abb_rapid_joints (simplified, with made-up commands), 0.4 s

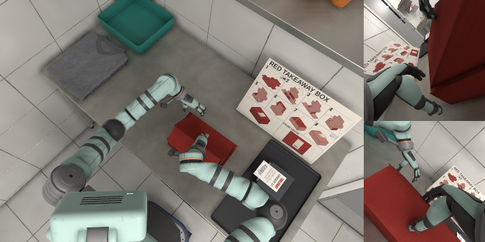R joints 84 38 -72 119 75 -108 130, 468 1 168, 9 9 -99, 99 6 9, 62, tips 13 3 105, 18 76 105, 4 77 105. L joints 57 24 -14 61 99 -94 -27, 615 119 89, 3 -15 -99, -29 94 -15, 72, tips 13 3 104, 17 -82 105, 3 -81 105. Torso joints 240. Base. Camera 154 -128 1185, 33 22 -92, 57 -82 1
T_ROB_R: MoveAbsJ [84.3,38.2,-72.0,118.6,75.3,-107.9,129.7], v10, fine, tool0;
T_ROB_R: g_MoveTo 61.6;
T_ROB_R: Set_thumb [13.1,2.6,105.4];
T_ROB_R: Set_index [18.0,76.5,105.5];
T_ROB_R: Set_middle [3.5,77.2,105.3];
T_ROB_L: MoveAbsJ [56.7,23.8,-13.9,61.3,99.1,-93.9,-26.9], v10, fine, tool0;
T_ROB_L: g_MoveTo 72.4;
T_ROB_L: Set_thumb [12.8,3.4,104.2];
T_ROB_L: Set_index [17.5,-81.8,104.9];
T_ROB_L: Set_middle [3.4,-81.4,104.7];
Set_torso [240.0];
Set_base [0.0,0.0,0.0];

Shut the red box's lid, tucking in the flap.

T_ROB_R: MoveAbsJ [78.6,38.0,-77.1,124.2,53.2,-109.4,134.6], v60, fine, tool0;
T_ROB_R: g_MoveTo 53.8;
T_ROB_R: Set_thumb [13.1,7.0,105.4];
T_ROB_R: Set_index [18.0,71.6,105.4];
T_ROB_R: Set_middle [3.5,73.7,105.3];
T_ROB_L: MoveAbsJ [54.6,22.7,-14.3,60.4,96.6,-91.5,-30.9], v80, fine, tool0;
T_ROB_L: g_MoveTo 72.5;
T_ROB_L: Set_thumb [12.5,3.3,104.3];
T_ROB_L: Set_index [17.4,-82.3,104.8];
T_ROB_L: Set_middle [3.4,-81.6,104.7];
